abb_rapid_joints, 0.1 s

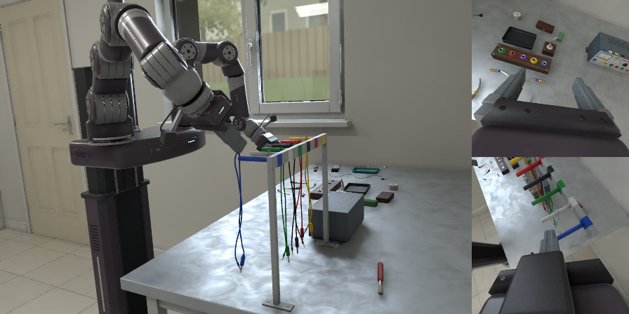R joints 31 43 11 66 -135 -76 60, 550 -302 1125, 23 67 -71, 94 -34 0, 0. L joints 58 -1 81 94 124 49 9, 354 396 961, 79 8 -61, 13 -99 3, 94. Torso joints 788. Base. Camera 958 -1003 1243, -50 85 -18, 86 50 -6
T_ROB_R: MoveAbsJ [31.0,43.1,11.0,66.3,-134.5,-76.2,60.5], vmax, fine, tool0;
T_ROB_R: g_MoveTo 0.0;
T_ROB_L: MoveAbsJ [58.2,-1.2,81.3,93.9,123.9,49.0,8.6], vmax, fine, tool0;
T_ROB_L: g_MoveTo 94.0;
Set_torso [787.6];
Set_base [0.0,0.0,0.0];

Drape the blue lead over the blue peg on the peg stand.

T_ROB_R: MoveAbsJ [30.5,45.2,10.0,63.9,-134.5,-76.8,61.8], vmax, fine, tool0;
T_ROB_R: g_MoveTo 0.3;
Set_base [-0.2,-0.1,0.0];
